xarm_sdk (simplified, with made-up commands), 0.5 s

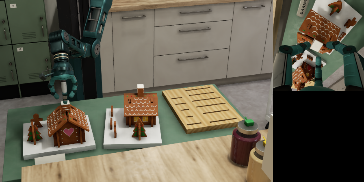R 198 -482 225, 0 -3 -100, -71 70 -2, 49, tips 0 -33 152, 28 16 152, -28 16 152. Base. Camera 1236 -1546 1030, -47 74 -47, 84 53 -1
arm.set_servo_cartesian([198.4, -481.9, 224.7, -178.8, -1.0, -134.5])
arm.set_gripper_position(282)
arm.move_thumb(0.0, -33.0, 152.1)
arm.move_index(28.3, 16.4, 152.5)
arm.move_middle(-28.3, 16.3, 152.4)
base.move(0.0, 0.0, 0.0)

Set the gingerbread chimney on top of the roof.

arm.set_servo_cartesian([198.1, -481.7, 284.7, -169.1, -8.4, -135.3])
arm.set_gripper_position(284)
arm.move_thumb(0.0, -32.8, 152.1)
arm.move_index(28.7, 16.1, 152.4)
arm.move_middle(-28.6, 16.0, 152.3)
base.move(0.2, 0.0, 0.0)
